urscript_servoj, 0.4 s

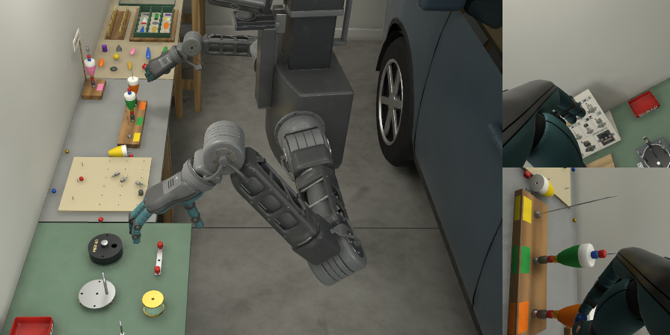R joints -47 50 45 111 67 -37 -60, 409 -621 161, 39 -52 -76, 82 58 2, 2, tips 15 34 125, 16 58 126, 7 44 67, -10 41 59. L joints -13 86 63 104 90 -104 10, 382 529 552, 0 0 -100, -100 0 0, 96, tips 15 12 123, 21 -106 124, 4 -106 125, -13 -107 122. Torso joints 451. Base. Camera 375 1339 1389, -14 -75 -65, -99 15 4
servoj([-0.8282, 0.8643, 0.7843, 1.9412, 1.1739, -0.6541, -1.0495]) # right
rq_move(251) # right
set_thumb([0.015, 0.034, 0.125]) # right
set_index([0.016, 0.058, 0.126]) # right
set_middle([0.007, 0.044, 0.067]) # right
set_ring([-0.010, 0.041, 0.059]) # right
servoj([-0.2214, 1.4971, 1.1002, 1.8089, 1.5786, -1.8070, 0.1761]) # left
rq_move(0) # left
set_thumb([0.015, 0.012, 0.123]) # left
set_index([0.021, -0.106, 0.124]) # left
set_middle([0.004, -0.106, 0.125]) # left
set_ring([-0.013, -0.107, 0.122]) # left
set_torso([0.451])
set_base([0.000, 0.000, 0.0000])

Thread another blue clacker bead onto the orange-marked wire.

servoj([-0.7569, 0.7688, 0.7266, 2.0483, 0.8202, -0.5216, -1.0153]) # right
rq_move(255) # right
set_thumb([0.016, 0.041, 0.123]) # right
set_index([0.017, 0.052, 0.125]) # right
set_ring([-0.010, 0.041, 0.060]) # right
set_base([0.000, 0.000, 0.0001])
